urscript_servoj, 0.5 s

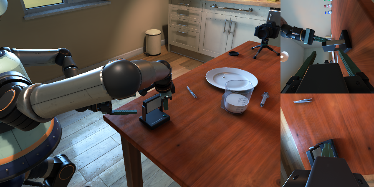R joints -57 131 41 92 -67 46 -121, 541 -286 77, 31 19 -93, -45 -84 -32, 0. L joints 78 0 -119 100 -29 -67 27, 446 -189 94, 74 -67 -1, -1 1 -100, 78. Torso joints 218. Camera 4 -794 614, 53 66 -53, 76 -65 -5
servoj([-1.0000, 2.2931, 0.7109, 1.6019, -1.1671, 0.8054, -2.1172]) # right
rq_move(255) # right
servoj([1.3639, -0.0054, -2.0756, 1.7438, -0.5076, -1.1752, 0.4793]) # left
rq_move(7) # left
set_torso([0.218])

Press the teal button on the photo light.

servoj([-1.1013, 2.3384, 0.6957, 1.5738, -1.2008, 0.6993, -2.0853]) # right
servoj([1.4929, 0.1613, -2.0612, 2.1159, -0.4414, -1.3183, 0.3899]) # left
